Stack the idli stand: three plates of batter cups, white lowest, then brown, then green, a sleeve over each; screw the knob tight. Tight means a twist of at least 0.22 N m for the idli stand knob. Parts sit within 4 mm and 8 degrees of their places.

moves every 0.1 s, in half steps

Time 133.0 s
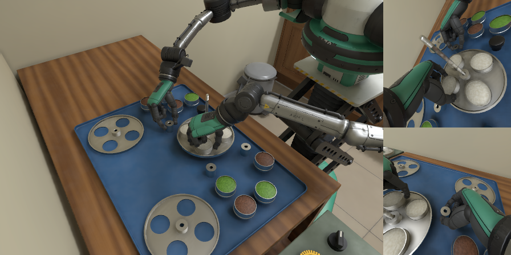C544 R480638398530587460420500441013t515526624i515566626m506543574r490540566l479539560e525587506 L506635370500600500597500476036t515488624i515420626m506455563r490458556l478458551e606588327

Rt501516495i502486495l501500497 Lt500503500m500500506r500501506l500501504
Rt501517495i502485495m500500497r500500497 Li500498500m500500506r500501504l500501504
R503496500m500500497r500500497l501501497 L500498497m500500506r500500503l501501506
R507482498m500500497 L497486489m500501505r500500502
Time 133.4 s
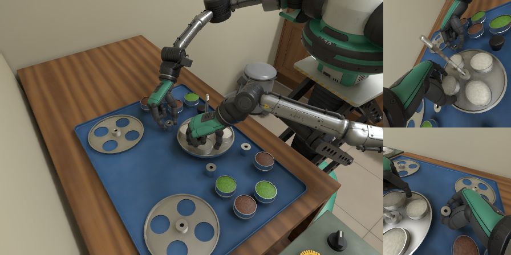C544 R480638398530587460420500441011t515528624i515564625m507544570r490540563l479539557e525587506 L506635370500600500597500476042t515492624i514415626m506455569r490460561l478460555e606588327

R513464496m500500497r500500497l500500498 L494472475501498499500l501501504
R524442490m500500497r500501497l500500498 L489462451507492498500m500501502r500500502l500500502e504478490
R531424485 L483460428513482498500r500500502
R539414482m500500497r500501497l500501498 L480470408520472497500r500500502l500500501
